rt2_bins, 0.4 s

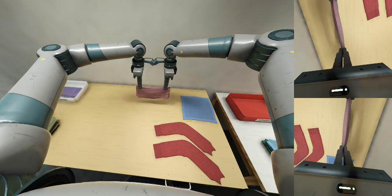R 657 -77 1006, 0 1 -100, 100 0 0, 6. L 654 101 1004, 0 1 -100, -100 0 0, 5. Base. Head 5 48. Camera 137 5 1472, 66 6 -75, 9 -100 0

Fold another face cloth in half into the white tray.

0 128 128 128 128 128 128 244 128 128 128 128 128 128 243 129 211 128 128 128
